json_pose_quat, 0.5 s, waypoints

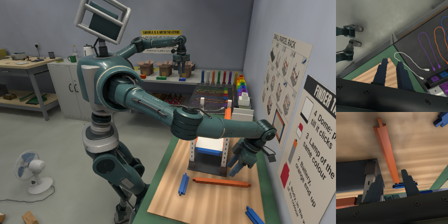R 394 -508 93, -37 23 -90, -54 -84 1, 41. L 550 228 302, 1 0 -100, 100 5 1, 21. Base. Camera -61 -939 645, 35 82 -45, 91 -41 -3
{"right": {"position": [0.394, -0.508, 0.093], "rotation": [0.059, -0.936, 0.275, 0.212], "gripper": 0.041}, "left": {"position": [0.550, 0.228, 0.302], "rotation": [0.001, 0.690, 0.724, 0.003], "gripper": 0.021}, "base": [0.000, 0.000, 0.000]}

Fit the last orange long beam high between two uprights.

{"right": {"position": [0.395, -0.507, 0.024], "rotation": [0.061, -0.937, 0.275, 0.208]}}
